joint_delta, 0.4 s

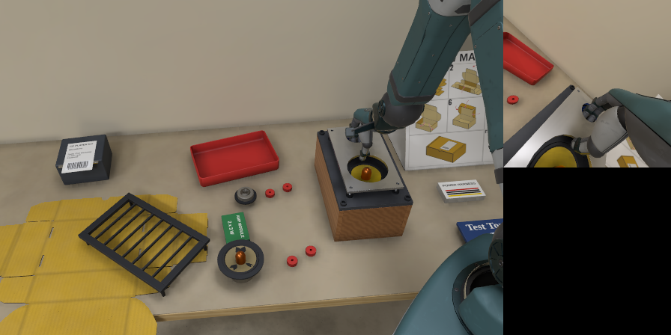R joints 44 43 119 -21 1, 452 -351 150, 3 -2 -100, 72 -70 4, 38, tips 15 20 124, 23 73 125, 6 73 125. Torso joints 795. Base. Camera 110 386 839, 49 -53 -69, -75 -66 -3

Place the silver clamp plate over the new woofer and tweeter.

R500500499501500510t500495500i500505500m500505500 B500500500
